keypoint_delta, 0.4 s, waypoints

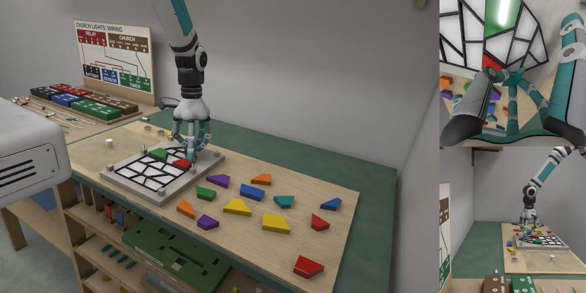R -63 364 737, 3 100 -8, 94 0 35, 20, tips 0 -16 147, 105 -34 136, 11 15 147, -11 15 147, -108 -36 134. Base. Camera 438, 2 44 90, 100 -5 0

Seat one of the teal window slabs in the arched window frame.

R498509499514500506484500495t500504499i500500500m498497499r502498498l499500499 B500500500
